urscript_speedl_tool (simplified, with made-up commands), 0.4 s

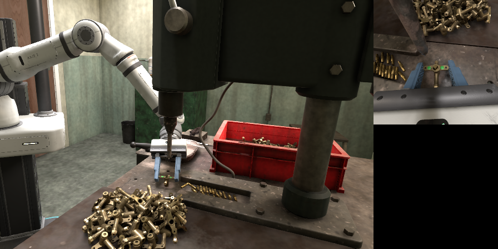R -43 339 670, 0 60 -80, -100 7 5, 47. Camera 364, 1 26 97, 100 -5 0

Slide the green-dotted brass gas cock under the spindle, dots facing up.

speedl(in_tool([-0.001, 0.000, 0.001, 0.00, 0.00, 0.00]), a=5)
rq_move(115)
